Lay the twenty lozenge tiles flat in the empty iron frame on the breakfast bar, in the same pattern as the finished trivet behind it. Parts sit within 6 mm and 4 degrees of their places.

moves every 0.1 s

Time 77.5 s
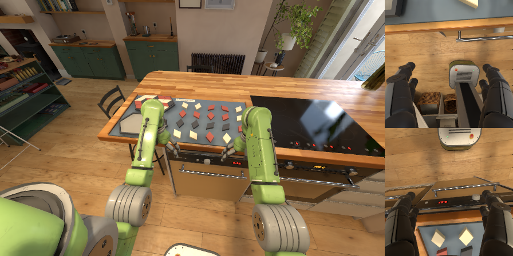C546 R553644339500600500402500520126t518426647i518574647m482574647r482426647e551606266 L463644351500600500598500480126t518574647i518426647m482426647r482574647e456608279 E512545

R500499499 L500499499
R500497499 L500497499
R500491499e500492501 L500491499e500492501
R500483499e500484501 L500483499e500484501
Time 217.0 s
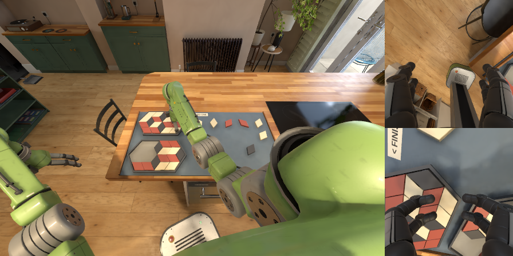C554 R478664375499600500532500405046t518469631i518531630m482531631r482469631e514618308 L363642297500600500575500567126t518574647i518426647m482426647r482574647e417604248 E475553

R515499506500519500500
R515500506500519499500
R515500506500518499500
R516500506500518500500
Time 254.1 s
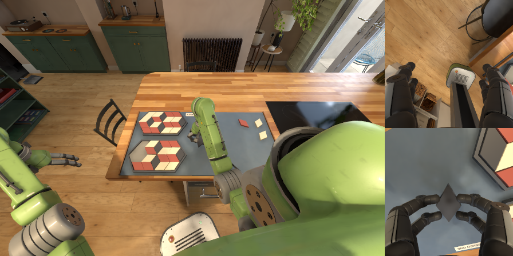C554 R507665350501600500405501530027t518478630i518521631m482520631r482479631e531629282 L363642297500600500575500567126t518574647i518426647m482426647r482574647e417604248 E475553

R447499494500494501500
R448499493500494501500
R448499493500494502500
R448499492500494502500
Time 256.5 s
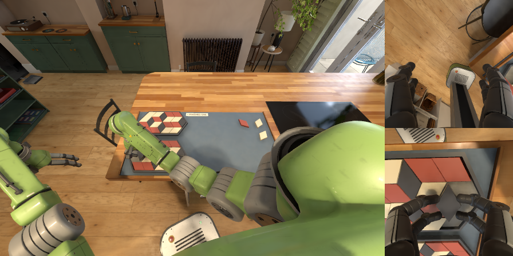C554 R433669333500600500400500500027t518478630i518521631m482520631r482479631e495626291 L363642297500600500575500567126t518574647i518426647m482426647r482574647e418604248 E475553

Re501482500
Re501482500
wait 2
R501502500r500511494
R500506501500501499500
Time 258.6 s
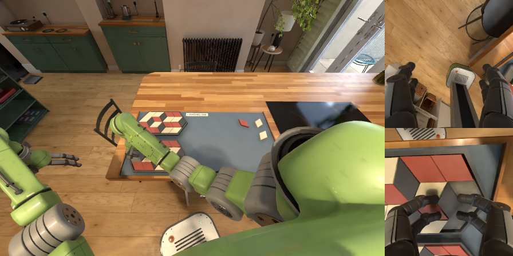C554 R433670334501600500400501501031t518476630i518522631m482522631r482477631e495626291 L363642297500600500575500567126t518574647i518426647m482426647r482574647e418604248 E475553

R512486504500498500500t500493500i500509500m500510500r500492500
R524489508500496500500t500495501i500507500m500508500
R537492512500495500500t500498500
R546494516500495500500
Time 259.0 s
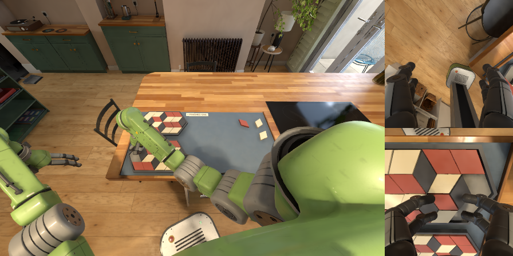C554 R442666337501600500400501496046t518469631i518531631m482531631r482470631e500626292 L363642297500600500575500567126t518574647i518426647m482426647r482574647e418604248 E475553

R551497518500494500500
R551498519500494500500
R550499518500494499500
R550499518500493499500
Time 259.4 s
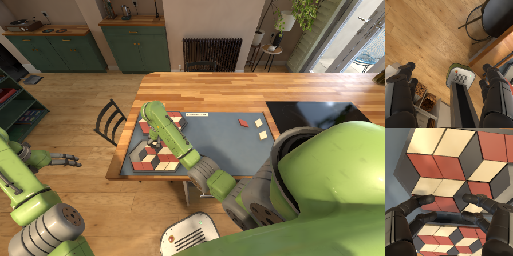C554 R463665346500600500401500487046t518469631i518531631m482531631r482469631e512628291 L363642297500600500575500567126t518574647i518426647m482426647r482574647e417604248 E475553

R550500518499493499500
R550500518500494499500
R551500518500494499500
R550500518500494499500
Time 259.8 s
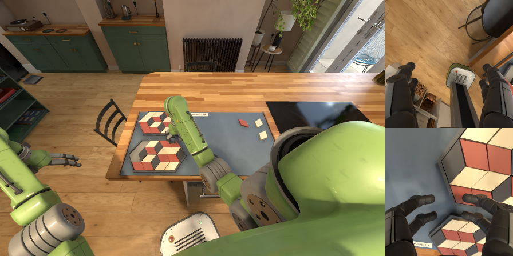C554 R484665354500600500403500477046t518469631i518531631m482531631r482469631e521628291 L363642297500600500575500567126t518574647i518426647m482426647r482574647e417604248 E475553

R550500518500494499500
R549499518500494500500
R549499518500494500500
R550500518501494499500
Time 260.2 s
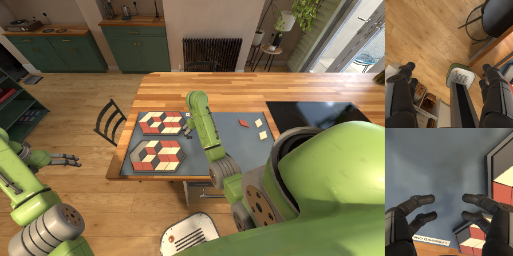C554 R506665362500600499405499468046t518469631i518531631m482531631r482469631e529627293 L363642297500600500575500567126t518574647i518426647m482426647r482574647e417604248 E475553

R550500518501494499500
R550499518500494499500
R549499518500494500500
R549500517501494500500
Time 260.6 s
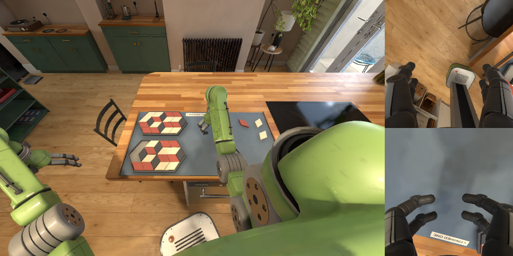C554 R527665370499600499408499460046t518469631i518531631m482531631r482469631e535625297 L363642297500600500575500567126t518574647i518426647m482426647r482574647e417604248 E475553

R549499517501493499500
R549499517501493499500
R549499518500494499500
R549500518500494499500
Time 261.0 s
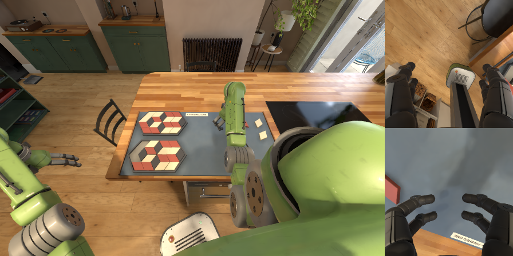C554 R548665378500600499413499451046t518469631i518531631m482531631r482469631e542622304 L363642297500600500575500567126t518574647i518426647m482426647r482574647e417604248 E475553

R549501518501494500500
R549503517501494500500
R549507517501494499500
R546510516501494499500
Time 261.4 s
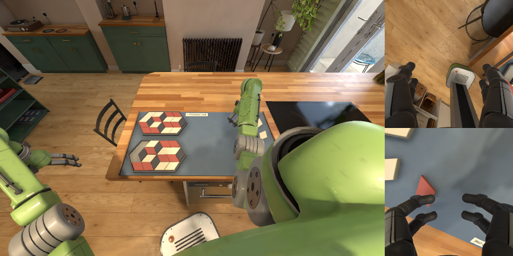C554 R570667386500600499418499443046t518469631i518531631m482531631r482469631e552618313 L363642297500600500575500567126t518574647i518426647m482426647r482574647e417604248 E475553

R535512513501495500500
R523511508501497500500
R511507503501498499500
R503502500
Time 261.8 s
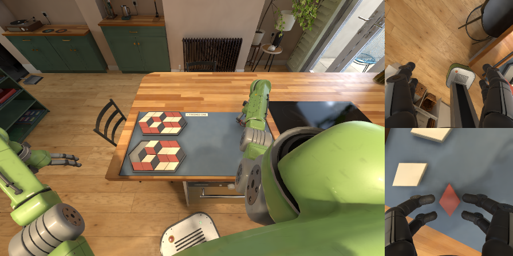C554 R581672390499600499421499438046t518469631i518531631m482531631r482469631e557615317 L363642297500600500575500567126t518574647i518426647m482426647r482574647e416604248 E475553

hold
hold
hold
hold
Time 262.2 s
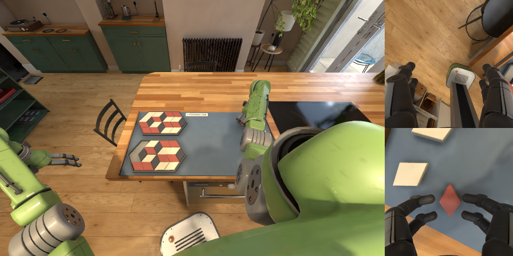C554 R581672391500600500422500438046t518469631i518531631m482531631r482469631e557615317 L363642297500600500575500567126t518574647i518426647m482426647r482574647e417604248 E475553

R500500499
hold
R499504499t500503500i500495500m500495500r500505500
R498512499
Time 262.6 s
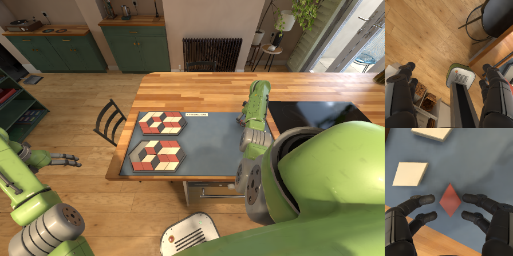C554 R581673391500600500422500438045t518469631i518530631m482531631r482470631e557616317 L363642297500600500575500567126t518574647i518426647m482426647r482574647e417604248 E475553

R497514499500501500500t500503500i500495500m500495500r500505500
Rt500505500i500495500m500495500r500505500
Ri500495500m500495500r500505500
Rt500504500i500495500m500495500r500505500
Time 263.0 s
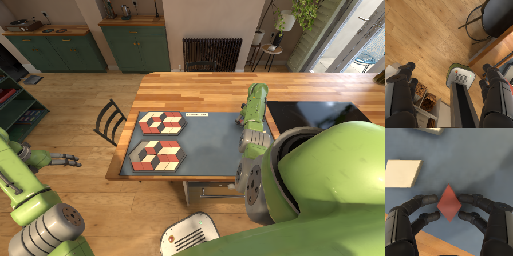C554 R580677391500600500421500439033t518475631i518524631m482524631r482476631e557617317 L363642297500600500575500567126t518574647i518426647m482426647r482574647e417604248 E475553

Rt500503500i500495500m500495500r500505500
Rt500503500i500495500m500495500r500505500
Rt500503500i500498500m500498500r500501500
R500500499t500504500i500500499m500500499
Rt500500499i500497498m500497498r500503498
Rt500502498i500494497m500494497r500506497
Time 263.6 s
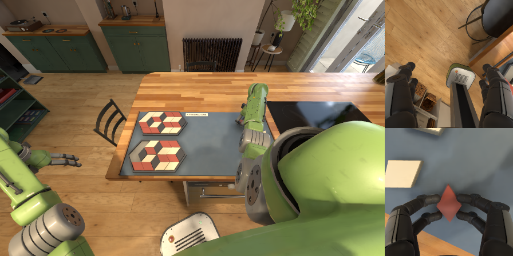C554 R581677391500600500421500439027t518479631i518521631m482521631r482479631e557617317 L363642297500600500575500567126t518574647i518426647m482426647r482574647e417604248 E475553

R500498499t500502498i500491497m500491497r500508497
R500496499i500492497m500492497
R500492499t500503498
R500487498t500504498r500509496
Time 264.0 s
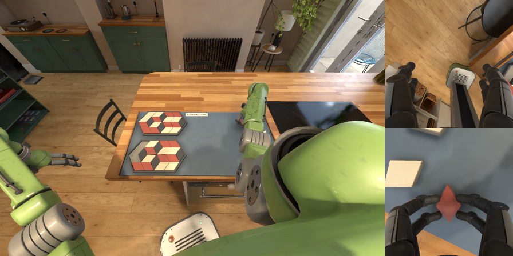C554 R580676391500600500421500439027t518478631i518520631m482520631r482478632e557617317 L363642297500600500575500567126t518574647i518426647m482426647r482574647e417604248 E475553

R494482496500499500500
R484480492500498500500
R471481488500498500500i500492497m500492497r500510496
R459485483500497500500t500505498i500491497m500491496r500511495
